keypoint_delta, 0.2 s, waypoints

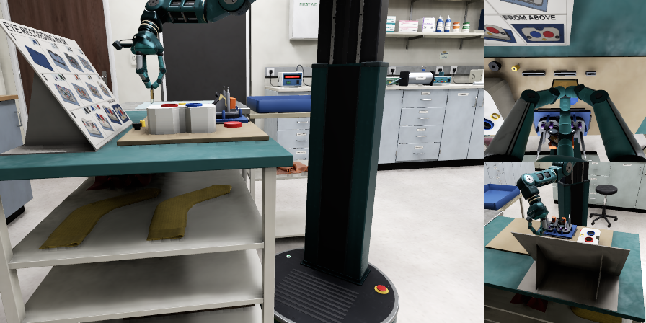R -302 22 1087, 0 100 0, 38 -1 93, 3, tips 0 -8 151, 7 4 150, -11 6 153. Base. Camera 1014, 0 26 97, 100 1 0

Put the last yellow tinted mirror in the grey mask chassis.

R499476500503499505499499496t499508496i489498494m520487487 B500500500
